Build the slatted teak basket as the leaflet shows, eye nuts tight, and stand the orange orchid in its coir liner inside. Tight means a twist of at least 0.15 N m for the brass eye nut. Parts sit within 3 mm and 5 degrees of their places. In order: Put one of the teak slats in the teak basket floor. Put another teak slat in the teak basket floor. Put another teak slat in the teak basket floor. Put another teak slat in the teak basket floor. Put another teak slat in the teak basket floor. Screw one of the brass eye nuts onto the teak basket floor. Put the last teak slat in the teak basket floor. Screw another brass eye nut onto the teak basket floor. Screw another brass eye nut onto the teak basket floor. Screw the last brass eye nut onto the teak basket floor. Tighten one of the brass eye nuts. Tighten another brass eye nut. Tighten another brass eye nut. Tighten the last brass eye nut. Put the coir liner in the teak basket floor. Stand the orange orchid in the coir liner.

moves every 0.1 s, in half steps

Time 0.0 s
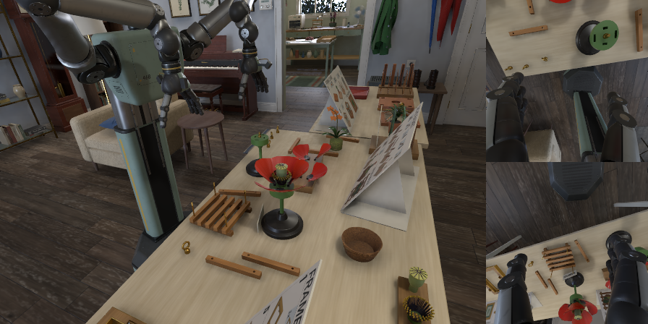C528 R440577479500600500563500578126t500425645i523574647m500574647r477574647e380483439 L502578545500600500436500423126t500576645i523426647m500426647r477426647e504486617

R498498501 L498498501
hold
L500498502
L503496505500498500500
L506494508499496498500
L510494511499494498500
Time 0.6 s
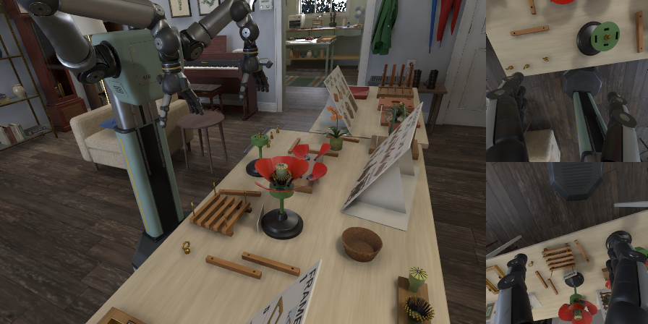C528 R440577479500600500563500578126t500425645i523574647m500574647r477574647e380483439 L503577546501600499437500422126t500576645i523426647m500426647r477426647e503486619

L513492513499492498500e493494513
L517490516499490498500e490492518
L518490519497490497500e489496522
L520490521497488497500e490498526
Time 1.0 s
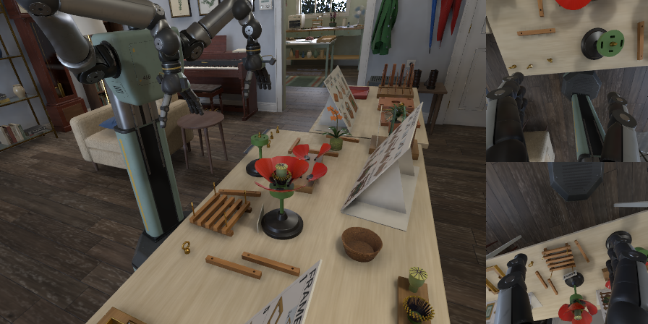C528 R440577479500600500563500578126t500425645i523574647m500574647r477574647e380483439 L507576549502600498443499418126t500576645i523426647m500426647r477426647e501485623

L523488526497486497500e489498528
L524486528497486497500e488500532
L524486528494486499500e485502536
L526488531494484499500e483502537
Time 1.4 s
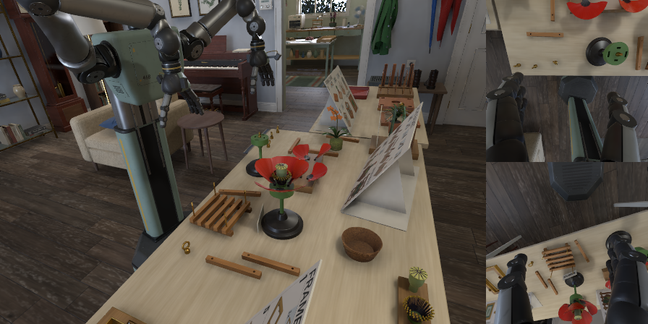C528 R440577479500600500563500578126t500425645i523574647m500574647r477574647e380483439 L512573555504600494452497413126t500576645i523426647m500426647r477426647e499485631

L525488533492482498500e483506539
L523488534492480498500e482510541
L522490536492480500500e482512543
L522492536492480500500e482514543
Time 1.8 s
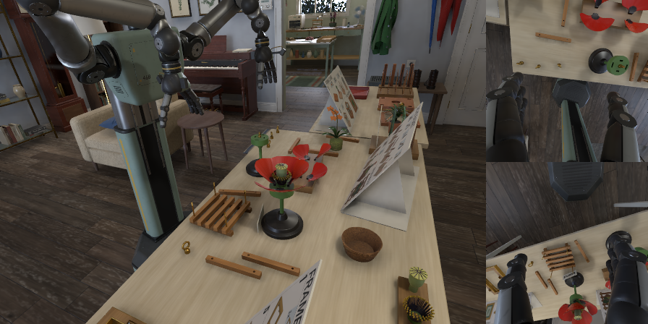C528 R440577479500600500563500578126t500425645i523574647m500574647r477574647e380483439 L518571562505599489465491407126t500576645i523426647m500426647r477426647e494488641

L521494534489482502500e482518543
L517498533489482504500e482522543
L513500532489482504500e484528543
L512504528487482503500e486534542
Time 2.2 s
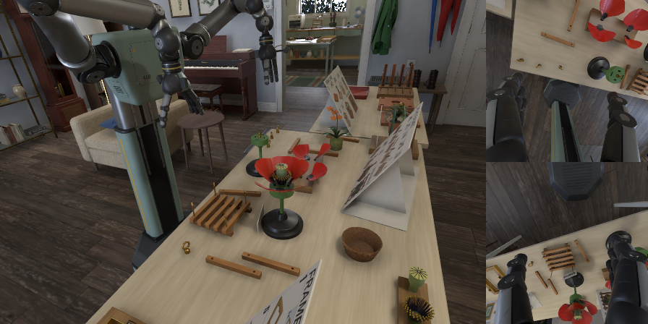C528 R440577479500600500563500578126t500425645i523574647m500574647r477574647e380483439 L523571569505598481478482404126t500576645i523426647m500426647r477426647e490494651

R496500499 L509508523486482505500e487538538
L506510518486484507500e490542535
L503512513484486508500e490546533
L499516506484486508500e493548529
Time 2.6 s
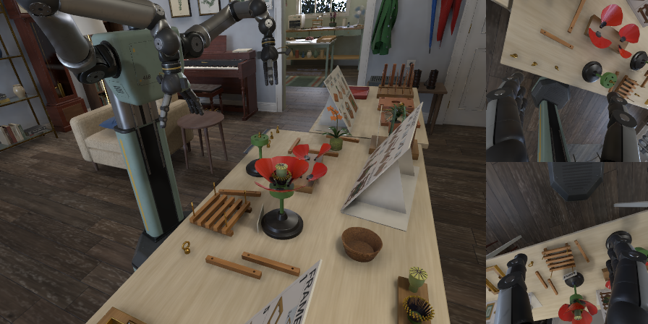C528 R440577479500600500563500578126t500425645i523574647m500574647r477574647e380483439 L525573573503595470491470405126t500576645i523426647m500426647r477426647e487503660

L496520499483488510500e499554520
L494520490485492511500e504554517
L490520481485494511500e508554510
L488520474485496511500e511556505
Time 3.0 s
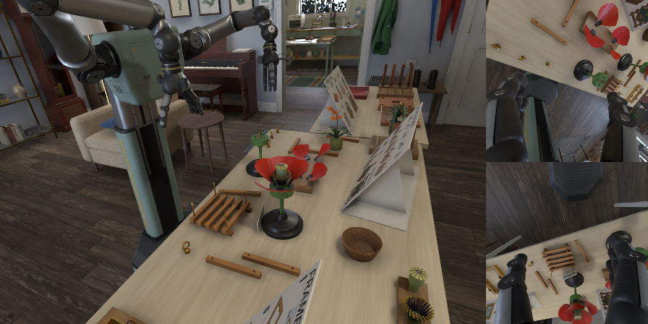C528 R440577479500600500563500578126t500425645i523574647m500574647r477574647e380483439 L524578571497591458501458409126t500576645i523426647m500426647r477426647e488515664

L485520468485498511500e514556501
L481518459485502511500e522562493
L479516452485504511500e528562484
L478514447488506509500
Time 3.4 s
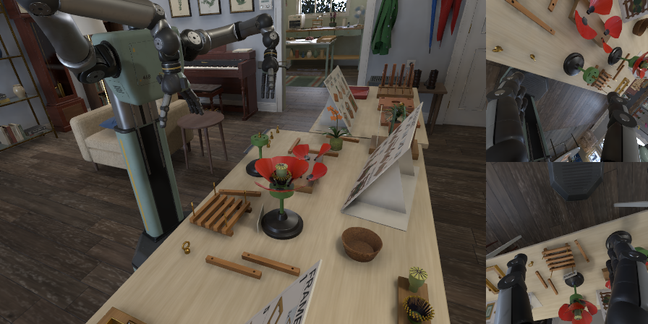C528 R440577479500600500563500578126t500425645i523574647m500574647r477574647e380483439 L521582562489585449504449414126t500576645i523426647m500426647r477426647e491527663

L473512440488508509500
Re502500500 L470510437490510508500e535542465
L470504435492512506500e536532459
L470498437495514503500e540520454
